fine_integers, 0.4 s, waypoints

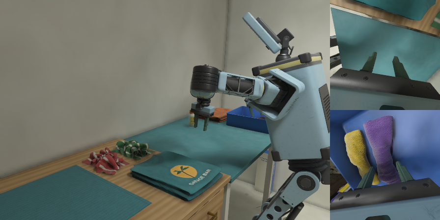R 363 -582 887, -34 1 -94, 94 -1 -34, 61. L 374 261 985, 11 -5 -99, 99 1 11, 46. Base. Camera -267 1374 1381, 60 -76 -24, -78 -62 2
36317,-58212,88719,-20397,-20243,3492,6095,37445,26062,98452,21299,21525,588,4611,0,0,0

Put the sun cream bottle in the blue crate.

37030,-57769,93728,-21109,-20963,2208,6095,37429,26047,98471,21299,21525,589,4611,-47,-5,0
